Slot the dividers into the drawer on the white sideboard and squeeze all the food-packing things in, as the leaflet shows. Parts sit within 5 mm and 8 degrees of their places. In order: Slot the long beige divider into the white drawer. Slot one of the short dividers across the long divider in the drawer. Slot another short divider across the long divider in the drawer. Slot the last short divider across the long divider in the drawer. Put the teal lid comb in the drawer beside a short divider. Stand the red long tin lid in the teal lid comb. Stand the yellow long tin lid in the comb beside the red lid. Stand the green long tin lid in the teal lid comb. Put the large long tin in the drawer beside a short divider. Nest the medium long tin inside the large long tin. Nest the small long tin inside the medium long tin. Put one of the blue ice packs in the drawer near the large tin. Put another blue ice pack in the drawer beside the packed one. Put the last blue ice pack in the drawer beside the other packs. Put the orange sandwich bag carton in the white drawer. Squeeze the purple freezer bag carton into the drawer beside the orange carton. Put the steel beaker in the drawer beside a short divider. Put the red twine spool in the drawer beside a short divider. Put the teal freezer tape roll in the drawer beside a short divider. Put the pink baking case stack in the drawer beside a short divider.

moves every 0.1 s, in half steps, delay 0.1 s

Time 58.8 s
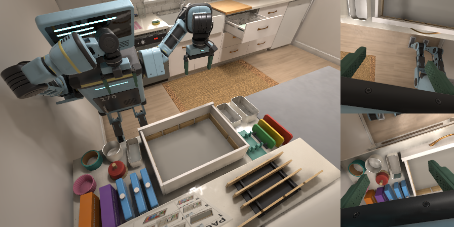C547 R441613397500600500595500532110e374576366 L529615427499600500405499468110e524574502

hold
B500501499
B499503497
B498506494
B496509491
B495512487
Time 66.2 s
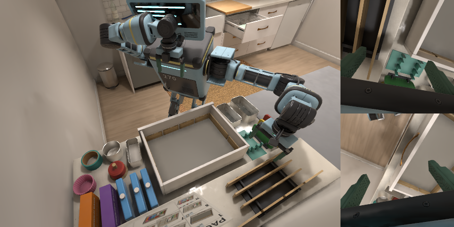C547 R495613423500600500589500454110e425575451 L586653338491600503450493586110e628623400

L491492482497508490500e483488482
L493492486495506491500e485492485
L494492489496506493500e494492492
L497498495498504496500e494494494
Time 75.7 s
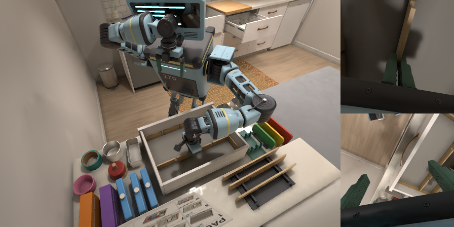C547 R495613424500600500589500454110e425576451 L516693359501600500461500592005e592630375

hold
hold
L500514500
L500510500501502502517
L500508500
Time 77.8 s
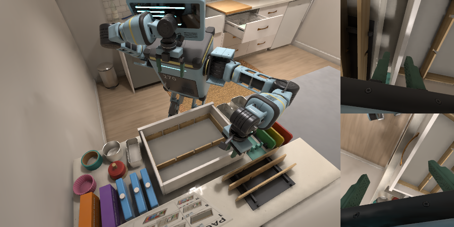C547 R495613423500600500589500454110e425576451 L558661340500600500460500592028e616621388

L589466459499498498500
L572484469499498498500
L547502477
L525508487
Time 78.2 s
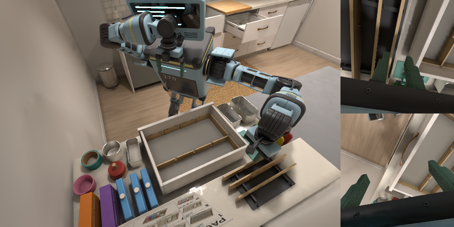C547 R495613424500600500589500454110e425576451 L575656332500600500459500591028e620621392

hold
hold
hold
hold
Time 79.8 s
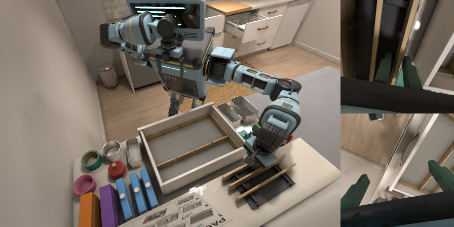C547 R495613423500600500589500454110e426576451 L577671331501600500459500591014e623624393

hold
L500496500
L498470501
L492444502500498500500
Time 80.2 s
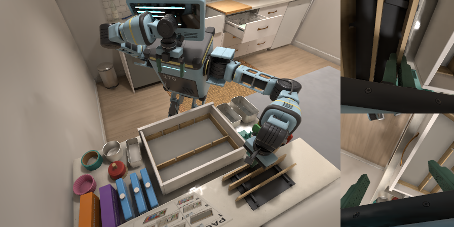C547 R495613423500600500589500454110e426576451 L577670331501600500459500591005e623624393

L471438509500490500500
L450450517500480500500
L429472524500470500500
L415490527500466500500e472484477
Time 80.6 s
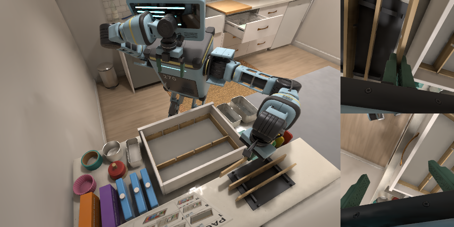C547 R495613424500600500589500454110e426576451 L569658333501600500449501586005e620621391

L409500530500464500500
L409498530500462500500
L409500530501462502500
L409500528501464502500
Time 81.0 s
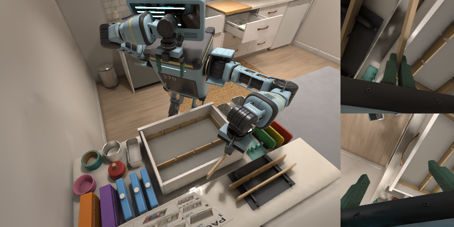C547 R495613424500600500589500454110e426576451 L548658341501600500426501567005e611619384

L409500530500464500500
L409500530500462500500
L408498531500462500500e440486473
L409498530500464500500e437484475
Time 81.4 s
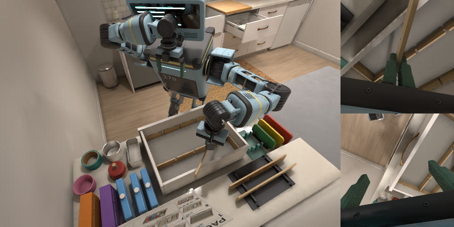C547 R495613423500600500589500454110e426576451 L531658347501600500412501547005e602618379

L409498530500464500500e433486477
L409502530501462502500e432492479
L407498529499462503500e427488482
L411500529500464500500e425486486
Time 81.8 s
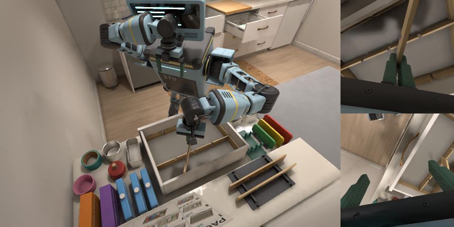C547 R495612423500600500589500454110e426576451 L511658353500600500402500521005e587615374

L421508526500464500500
L433518522500468500500
L454538515500480500500
L472556511
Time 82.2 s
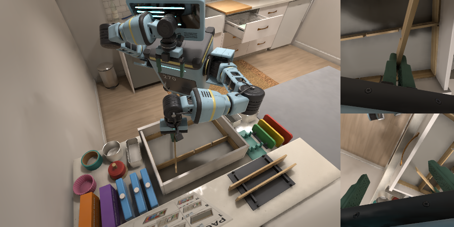C547 R495613424500600500589500454110e426576451 L495661359501600500400501497005e573613372

L487564505498498501500
L496566502
L500562500
L502552499e506520499
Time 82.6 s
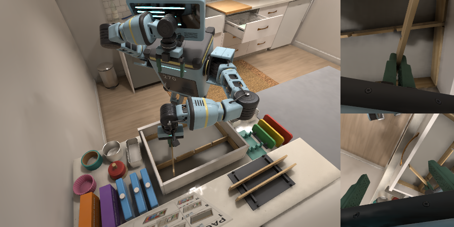C547 R495613423500600500589500454110e426576451 L492674360501600500400501495005e570620371

L502530499e504510500
Le500502500
hold
hold
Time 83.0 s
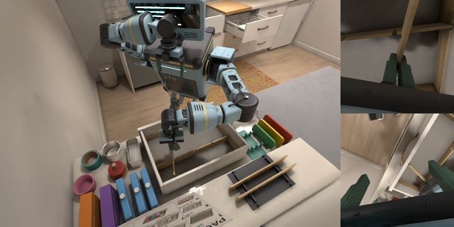C547 R495612423500600500589500454110e426576451 L493680360500600500400500495005e570622370

L500500500501490502500
L500500500501480502500
L500500500500474500500
L500500500500470500500
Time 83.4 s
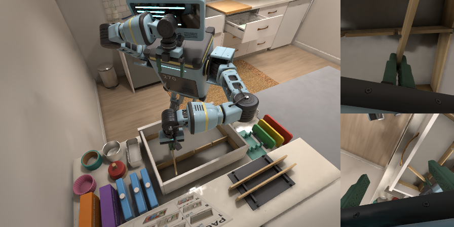C547 R495613423500600500589500454110e425576451 L492680360500600500401500486005e570623370

L500500500500468500500
L500502500500472500500
L500504500500480500500
L500506500500486500500
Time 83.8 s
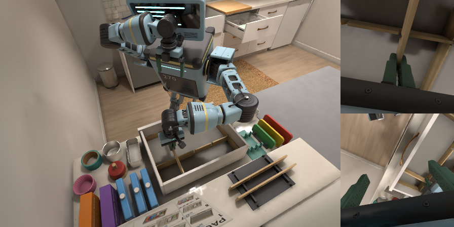C547 R495613423500600500589500454110e425576451 L492680360500600500406500465005e570623370

L500512500
L500520500
L501524502e500504500
L501526502
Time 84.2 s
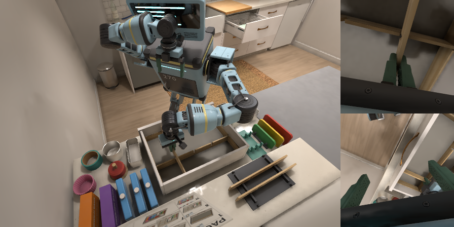C547 R495613423500600500589500454110e425576451 L492684360500600500408500461005e570624370

L498532501
L500542500
L499542498
L500538500
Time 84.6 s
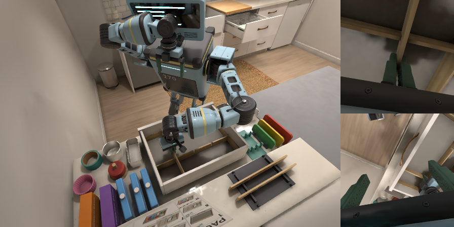C547 R495613423500600500589500454110e425576451 L492691360500600500408500461005e570627370

L500522500
L500508500
hold
hold
L500506500500500500517
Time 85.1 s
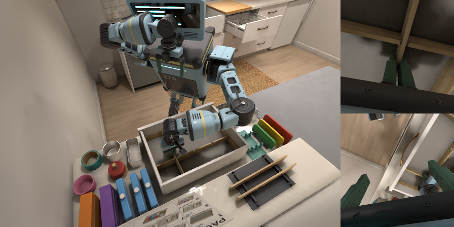C547 R495613424500600500589500454110e425576451 L492695360500600500408500461005e569630370

hold
hold
hold
L500492500
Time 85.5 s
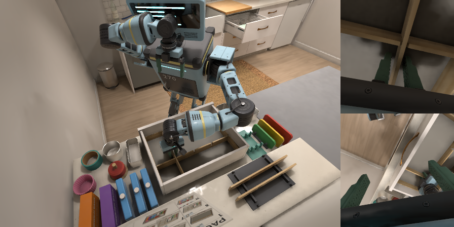C547 R495613423500600500589500454110e425576451 L492696360500600500408500461022e569630370

L500466500
L504438498500502500506
L517424493500508500500e519460501
L534424487500514500500e531458504
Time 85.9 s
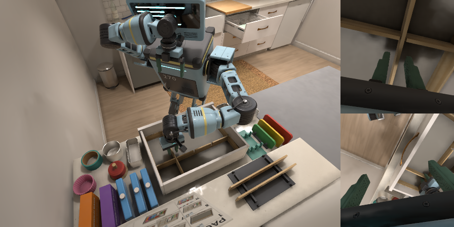C547 R495613423500600500589500454110e425576451 L494685359500600500407500464028e571625370

L551442480500524500500
L563462473502534499500
L573476471502538499500
L576478469500538500500
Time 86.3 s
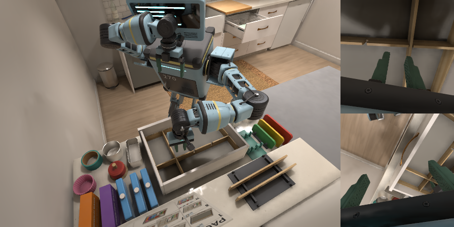C547 R495613424500600500589500454110e425576451 L505675355500600500402500482028e579621372

L576478469500538500500
L576478469500538500500e558488519
L576480469500538500500e551490518
L575478467500538500500
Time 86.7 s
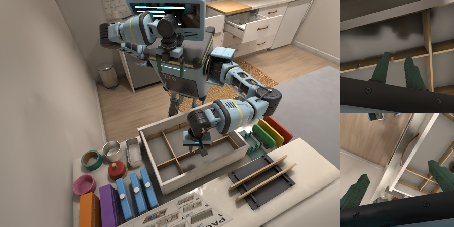C547 R495612424500600500589500454110e425576451 L521671348500600500400500510028e593620375

L576480469502538499500
L576476469500538500500
L576478469499538498500
L575478467499538498500
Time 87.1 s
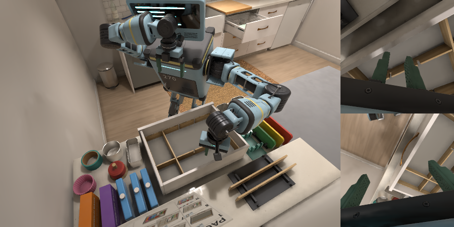C547 R495613423500600500589500454110e425576451 L538666341500600500407500538028e603620380

L576480469500538500500
L576480469500538500500e531490520
L576478469500538500500
L576478469500540500500
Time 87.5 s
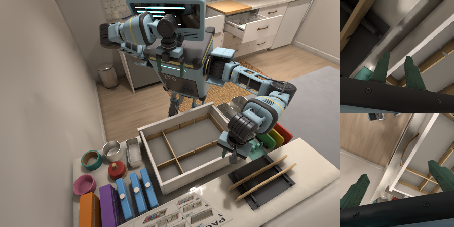C547 R495612423500600500589500454110e425576451 L554661334500600500421500562028e611619384

L576480469499540498500
L574478468499538498500
L576478469500538500500
L573482471498536501500
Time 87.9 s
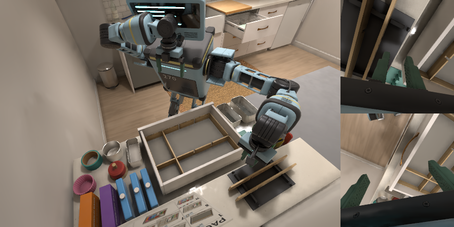C547 R495613423500600500589500454110e425576451 L572656326500600501445499584028e616619388

L554496478497528499500
L535510486499518498500
L516512492
L505506497500502500500
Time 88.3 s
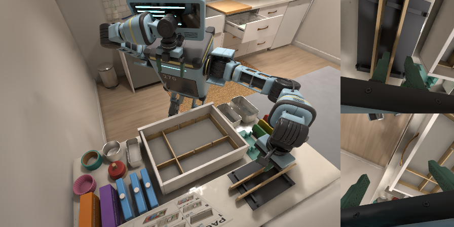C547 R495613423500600500589500454110e425576451 L581656322500600500458500591028e617619389

L500500500500502500500
hold
hold
L500520496
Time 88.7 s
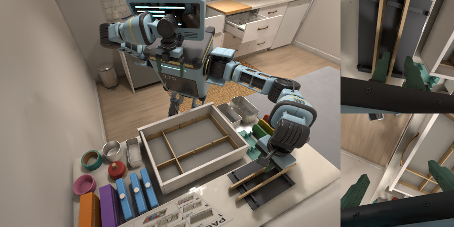C547 R495613424500600500589500454110e425576451 L581656322500600500459500591028e617619389

L502538492
L503548494
L501548497
L499546498
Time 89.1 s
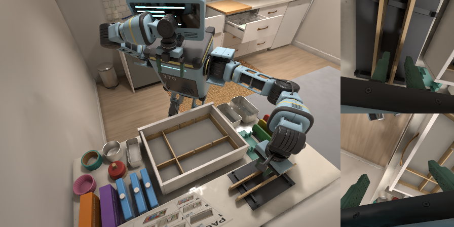C547 R495613423500600500589500454110e425576451 L581664321500600500459500591028e617621389

L500538500e503504501
L500522500
hold
hold
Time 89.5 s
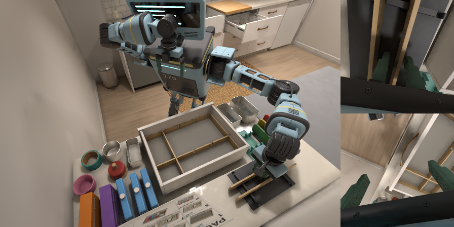C547 R495613423500600500589500454110e425575451 L581671321500600500459500591028e618623389

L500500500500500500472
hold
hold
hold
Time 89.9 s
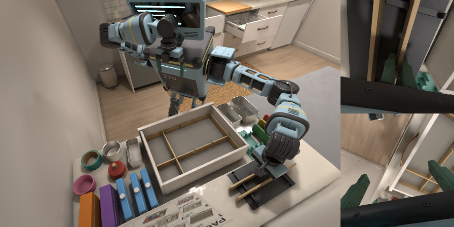C547 R495613423500600500589500454110e425575451 L581671321500600500459500591006e618623389

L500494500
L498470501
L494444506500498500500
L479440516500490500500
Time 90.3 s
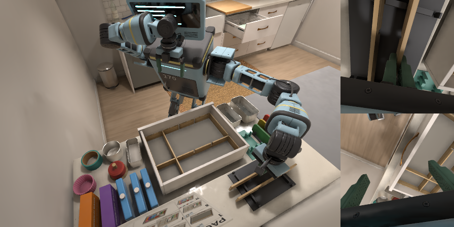C547 R495613423500600500589500454110e425575451 L581667321500600500459500591006e618622389

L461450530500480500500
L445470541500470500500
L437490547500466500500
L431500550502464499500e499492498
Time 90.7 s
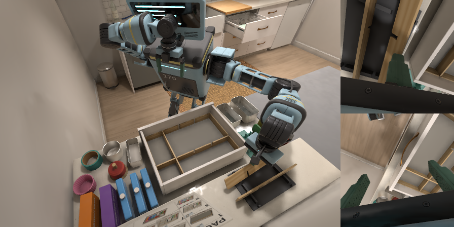C547 R495613423500600500589500454110e425575451 L570658329500600499441501581000e618620389

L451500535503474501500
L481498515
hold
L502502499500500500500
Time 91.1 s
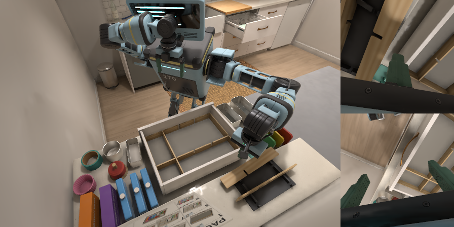C547 R495612424500600500589500454110e426576451 L564658334500600500432500574000e617619389

hold
hold
B500500505
B500500519
B500499537
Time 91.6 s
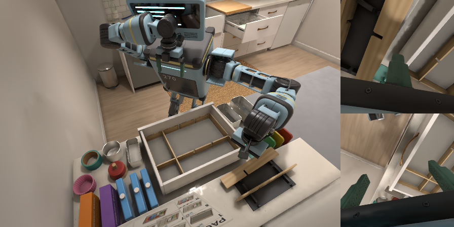C547 R495613423500600500589500454110e426576450 L564658334501600500432500573000e617619389

L503500501 B500498550
B499498556
B499499552
B500499539
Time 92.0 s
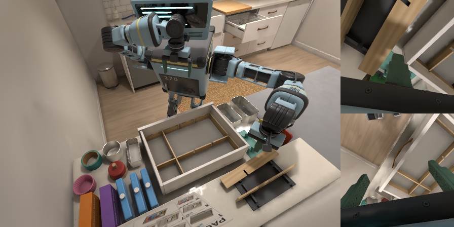C547 R504613422500600500594500467110e432576439 L585658342501600500423500563000e630619404

B500499520
hold
hold
hold
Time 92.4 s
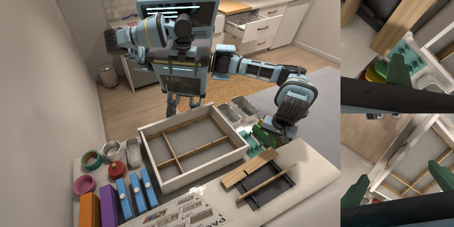C547 R510613421500600500597500474110e436576433 L596658348500600500418500558000e637619414

hold
hold
hold
L495480496500504500540
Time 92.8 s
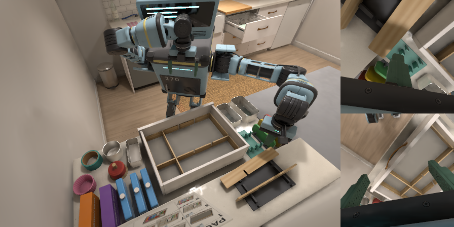C547 R510613421500600500596500474110e436576433 L596658348500600500418500558000e636619413

L493464490500510500540
L483476477499520498540
L473500467498530496540
L468510460496534497529
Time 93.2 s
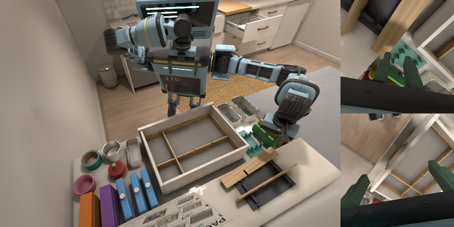C547 R510612421500600500597500474110e436576433 L594653346501600500423501564032e634617410

L470512460496536497500
L471512463497536499500
L472512465497534499500
L479518473497524499500
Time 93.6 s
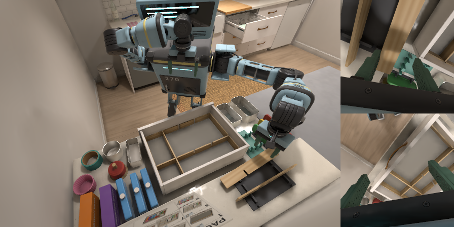C547 R510613421500600500597500474110e436576433 L588656338502600498442503582061e627617404

L487526484499514498500
L496518493
hold
L500500500
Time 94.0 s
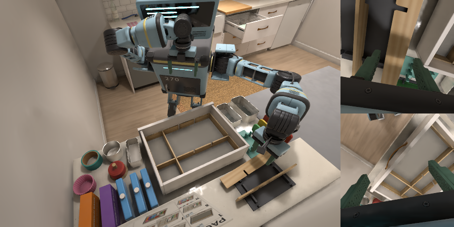C547 R510613421500600500597500474110e436576433 L584660334503600497453504588061e624618401

hold
L500504500
L500520500e505502504
L502536499e504506503
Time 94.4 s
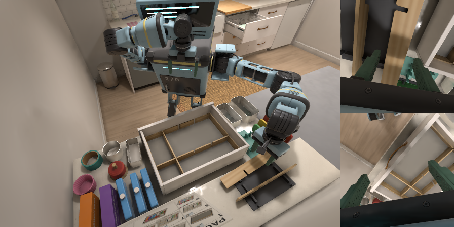C547 R510613421500600500597500474110e436576433 L584661334503600497453504588061e624619401

L502540499
L501538497
L500538500
L500530500
